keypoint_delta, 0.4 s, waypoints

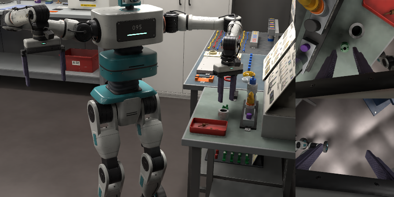R -401 525 1524, 0 100 0, -89 0 -45, 128. L 352 697 1748, 0 100 0, -92 0 -38, 48. Base. Camera 771, 0 37 93, 100 1 0

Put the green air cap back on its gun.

R500500500 L500553501 B500500500
